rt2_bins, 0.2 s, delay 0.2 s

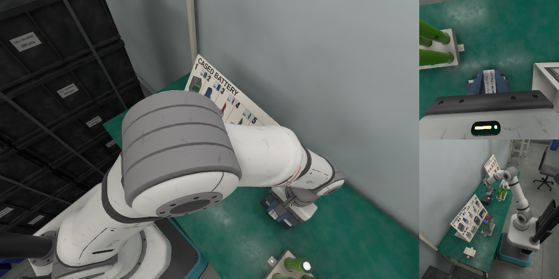R 451 -271 908, -25 3 -97, 11 99 0, 26. Base. Camera 228 -207 1537, 37 35 -86, 69 -73 0

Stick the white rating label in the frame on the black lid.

0 120 168 148 126 122 90 202 128 128 128
